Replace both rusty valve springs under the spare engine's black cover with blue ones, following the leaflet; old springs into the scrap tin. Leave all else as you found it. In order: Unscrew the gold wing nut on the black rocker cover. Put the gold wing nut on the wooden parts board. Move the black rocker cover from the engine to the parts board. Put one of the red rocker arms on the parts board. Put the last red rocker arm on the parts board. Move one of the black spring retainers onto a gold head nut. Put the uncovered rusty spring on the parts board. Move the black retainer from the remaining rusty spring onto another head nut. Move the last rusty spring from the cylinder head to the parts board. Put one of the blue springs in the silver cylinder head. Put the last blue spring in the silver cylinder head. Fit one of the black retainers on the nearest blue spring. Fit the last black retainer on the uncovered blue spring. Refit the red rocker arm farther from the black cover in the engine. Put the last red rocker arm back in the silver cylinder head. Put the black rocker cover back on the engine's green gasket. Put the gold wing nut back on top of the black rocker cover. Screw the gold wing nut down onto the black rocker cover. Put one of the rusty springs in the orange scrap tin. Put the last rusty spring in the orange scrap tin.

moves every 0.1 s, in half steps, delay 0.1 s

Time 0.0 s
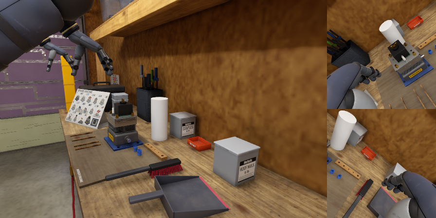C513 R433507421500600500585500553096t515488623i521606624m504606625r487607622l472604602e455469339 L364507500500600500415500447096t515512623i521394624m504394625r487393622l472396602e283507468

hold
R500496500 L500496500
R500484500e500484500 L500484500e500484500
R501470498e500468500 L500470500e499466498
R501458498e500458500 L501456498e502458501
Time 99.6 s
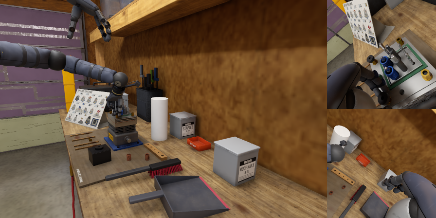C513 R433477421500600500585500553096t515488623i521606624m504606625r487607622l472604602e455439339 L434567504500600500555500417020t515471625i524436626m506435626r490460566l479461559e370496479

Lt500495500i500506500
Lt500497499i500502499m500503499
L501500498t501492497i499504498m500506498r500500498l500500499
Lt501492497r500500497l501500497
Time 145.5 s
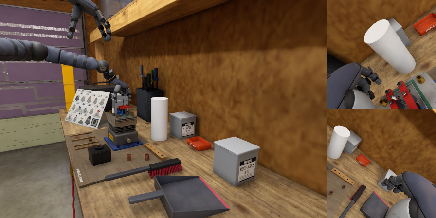C513 R433477421500600500585500553096t515488623i521606624m504606625r487607622l472604602e455439339 L436552529500600500415500447050t515497624i515409626m506457575r490459565l478461559e343485487

Lt500513499i506491500m500449543r500500501
Li505492498m501446525l501500501
Li503495499m501464506
Lm501484500
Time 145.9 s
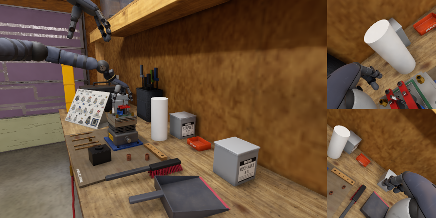C513 R433477421500600500585500553096t515488623i521606624m504606625r487607622l472604602e455439339 L436552529500600500415500447092t515511623i522397625m506410625r490460566l478461559e343485487

hold
hold
L499482496t500492501i500504501m500504500
L498464491t500484501i500512501m500512500
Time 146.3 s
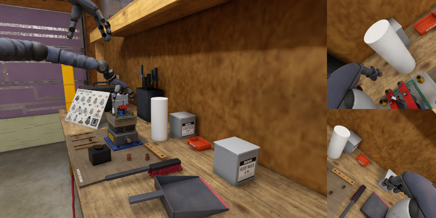C513 R433477421500600500585500553096t515488623i521606624m504606625r487607622l472604602e455439339 L436552529500600500415500447096t515512623i524394624m506394625r490460566l479461560e343485487

L494454476t500485501i500513501m500512500
L487458457t500488500i500511500m500512500e469474500
L479478432t500488500i500510500m500512500e459476499
L474502414t500493500i500510500m500512500
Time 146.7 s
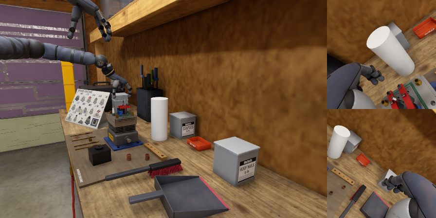C513 R433477421500600500585500553096t515488623i521606624m504606625r487607622l472604602e455439339 L435544524500600500415500447072t515495625i524409626m506407625r490460566l479461560e339481487

L472524405t500494500i500509500m500505500
L475538404i500504500m500505500
L476550406t500499500i500500499m500501500
L475558410t500495499i500502499m500505499r500500499l500500499
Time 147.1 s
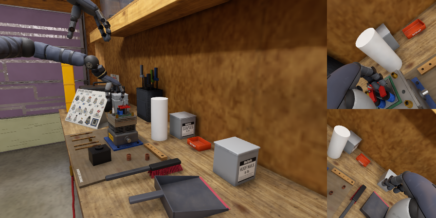C513 R433477421500600500585500553096t515488623i521606624m504606625r487607622l472604602e455439339 L428549502501600501415501447052t515486625i524420626m506419625r490460566l479461560e329482487

L474564412t500499500i500502500m500501500r499500500l500499500
L476568415t500495499i500504500m500503499r500500499l500500499
L479570419t500502500i500500501m500499500r500500501l500500501
L480574422i500499500e520524501
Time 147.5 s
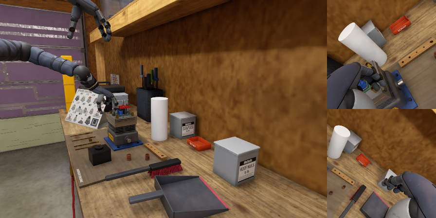C513 R433477421500600500585500553096t515488623i521606624m504606625r487607622l472604602e455439339 L423563484500600501416501447046t515482624i524422625m506422625r490460566l479461559e328488487

L481580426m500499501
L481584433
L486584446
L489580464
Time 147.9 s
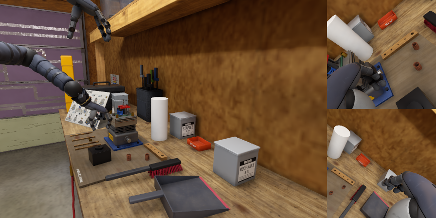C513 R433477421500600500585500553096t515488623i521606624m504606625r487607622l472604602e455439339 L419578470500600500415500447050t515485624i524421625m506420625r490460567l479461560e332493487

L493564481e526530497
L498544491
L500522500
hold
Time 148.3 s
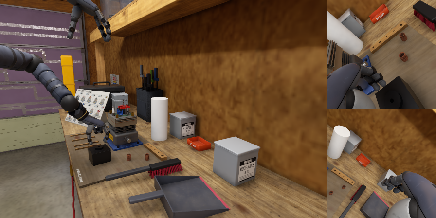C513 R433477421500600500585500553096t515488623i521606624m504606625r487607622l472604602e455439339 L418592465500600500415500447050t515485624i524421625m506420626r490460567l479461560e337500486

hold
hold
L502508499500494500500
L502518499500490500500
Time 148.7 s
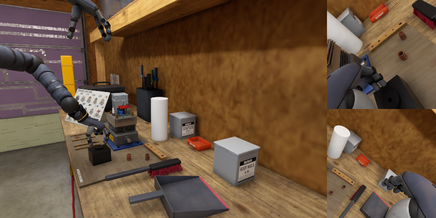C513 R433477421500600500585500553096t515488623i521606624m504606625r487607622l472604602e455439339 L418593465500600500415500447050t515485624i524421625m506420626r490460567l479461560e338501486

L502522499499492502500
L501522498
L500514500
hold
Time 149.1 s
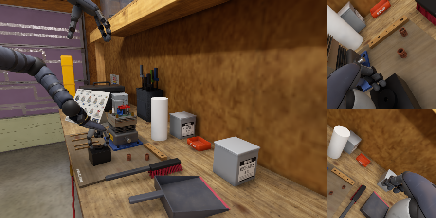C513 R433477421500600500585500553096t515488623i521606624m504606625r487607622l472604602e455439339 L418597465499600500418499442050t515485624i524421625m506420626r490460567l479461560e340504486

hold
hold
hold
Lt500496500i500504500m500504500
Lt500495500i500505500m500505500
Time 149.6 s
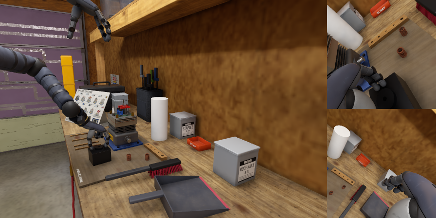C513 R433477421500600500585500553096t515488623i521606624m504606625r487607622l472604602e455439339 L418597465500600500418500442049t515485624i524421625m506421625r490460567l479461560e340504486

Lt500495500i500505500m500505500
Lt500496500i500505500m500505500
Lt500497500i500505500m500505500
Lt500497500i500505500m500505500
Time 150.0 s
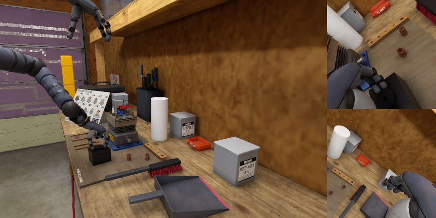C513 R433477421500600500585500553096t515488623i521606624m504606625r487607622l472604602e455439339 L418597465500600500418500442038t515480624i524427625m506427625r490460567l479461560e340504486

Lt500497500i500505500m500505500
Lt500501500i500502500m500502500
Lt500493499i499504499m500503499r500500499l500500499
Lt501484496i499507498m500506497r500500497l501500497
L499500498t502478494i499510497m500509496
L501488498t502480495r500500497l501500497
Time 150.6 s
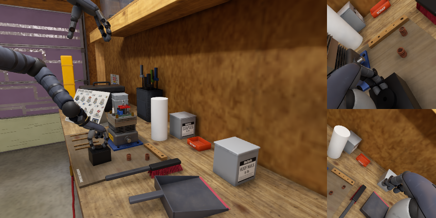C513 R433477421500600500585500553096t515488623i521606624m504606625r487607622l472604602e455439339 L418598465500600500418500442033t515478624i524430625m506431625r490460565l479461559e340504486

L500472500t502483496i499510498m500509497r500500497l501500497
L502452501t501486497i499508498m499507498r500500497
L502438501t501487497r500500497l500500498
L505418505t501484496i498509498m500507498r500500497l500500498e478456506
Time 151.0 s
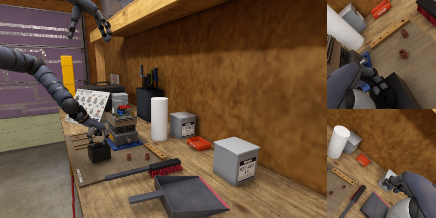C513 R433477421500600500585500553096t515488623i521606624m504606625r487607622l472604602e455439339 L418593465499600500418499442031t515477624i524430625m506431625r490460561l479461555e338502486

L504404516t502482496i498510498m500508498l500500498e472450505
L509398527500502500500t502480495i498511498m500509497r500499497l500499498e466450503
L512400539e466454501
Re501500498 L515402550500502500500l500499499e471456498
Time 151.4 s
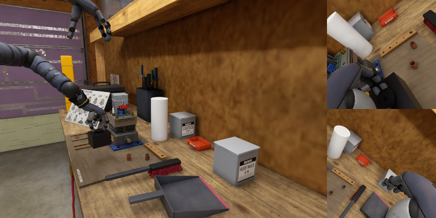C513 R433477421500600500585500553096t515488623i521606624m504606625r487607622l472604602e455439339 L419574468500600500418500443031t516476624i524430625m506432625r490460558l479460553e332492487

L518406557r499499499l500499499e476460497
L520410562500502500500
L521414566
L522418570500502500500t501480495r500498499l500499500
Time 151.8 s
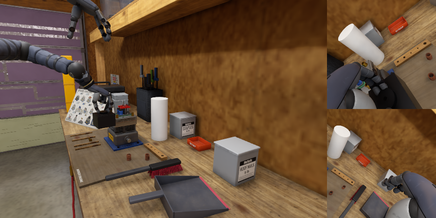C513 R433477421500600500585500553096t515488623i521606624m504606625r487607622l472604602e455438339 L423553480500600500417500444031t516476624i523430625m506432625r490459557l478459551e327484487

L523420573
L524422577
L524426579502502501500
L525430582e525476499
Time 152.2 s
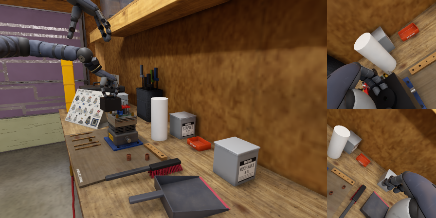C513 R433477421500600500585500553096t515488623i521606624m504606625r487607622l472604602e455438339 L428536496499600500417499445031t516476624i523430626m506432625r490457556l478458551e327479486

L527436584500502500500e534478499
L527446584e540482499
L526462580502502501500e544490500
L519486565502502499500e539498500
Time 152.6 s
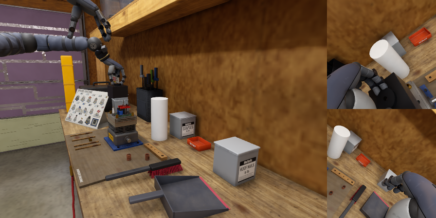C513 R433477421500600500585500553096t515488623i521606624m504606625r487607622l472604602e455439339 L434523514499600499416499446031t516476624i523430626m506432625r490457556l478458551e334475486

L514512547
L505542526
L504564509
L500582500
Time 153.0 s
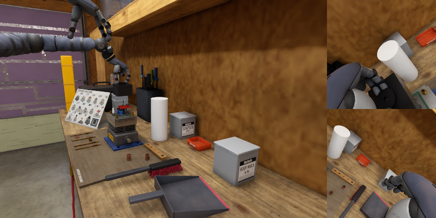C513 R433477421500600500585500553096t515488623i521606624m504606625r487607622l472604602e455439339 L437525525499600500415499447031t516476624i523430626m506432625r490457556l478458551e341476486

L498582499
L499566498500502500500e504516501
L501544498t500481495
L501520498
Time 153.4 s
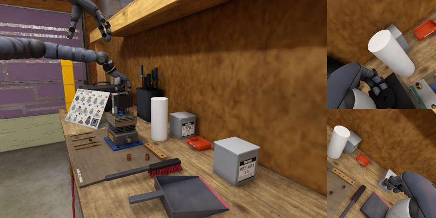C513 R433477421500600500585500553096t515488623i521606624m504606625r487607622l472604602e455439339 L437542525499600500415499447031t516476624i523430626m506432625r490457556l478458551e342482487

hold
hold
hold
hold
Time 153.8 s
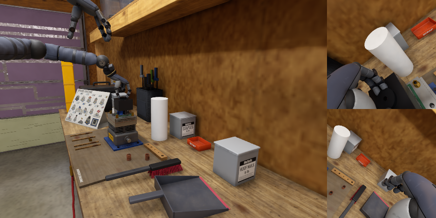C513 R433477421500600500585500553096t515488623i521606624m504606625r487607622l472604602e455439339 L437545525499600500415499448031t515476624i523430626m506432625r490457556l478458551e342483487

hold
L498500499499502498500
L498504499499506496500
L496506501499506498500
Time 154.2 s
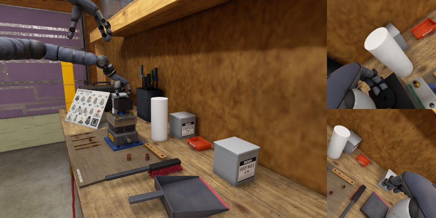C513 R433477421500600500585500553096t515488623i521606624m504606625r487607622l472604602e455439339 L437546525500600499414500448031t515476624i523430626m506432625r490457556l478458551e342483487

L498506499499506498500
L500506500
L501506498
L501504498
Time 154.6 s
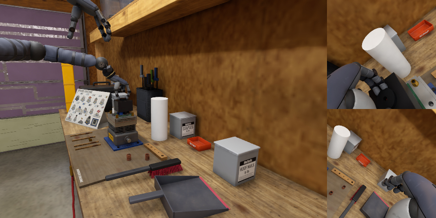C513 R433477421500600500585500553096t515488623i521606624m504606625r487607622l472604602e455439339 L437547526502600499413501452031t515476624i523430626m506432625r490457556l478458551e341484487

hold
hold
hold
hold
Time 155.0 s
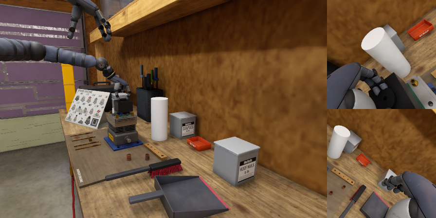C513 R433477421500600500585500553096t515488623i521606624m504606625r487607622l472604602e455439339 L437548526502600499413501451031t515476624i523430626m506432625r490457556l478458551e341485487

L501504498
L501510498
L498514499
L498512499
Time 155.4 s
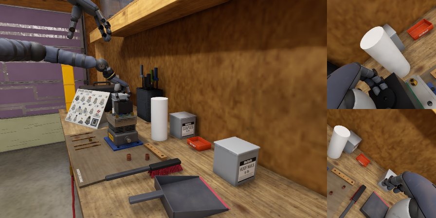C513 R433477421500600500585500553096t515488623i521606624m504606625r487607622l472604602e455439339 L437550525502600499413501452031t515476624i523430626m506432625r490457556l478458551e341485487

L498512499
L501512498498500499500
L501508498
L501500498500500500500
